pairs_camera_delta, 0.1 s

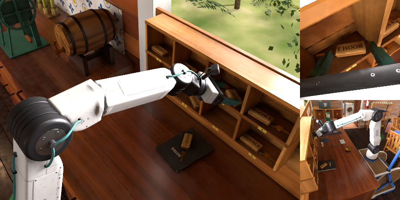R 273 -23 995, 86 18 47, 26 65 -71, 87. Camera 1008, -1 -74 -68

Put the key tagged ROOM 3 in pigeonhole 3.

position x=-31 y=+1 z=-17 rotation rx=-0.1 ry=+0.0 rz=-0.1 grip=+8
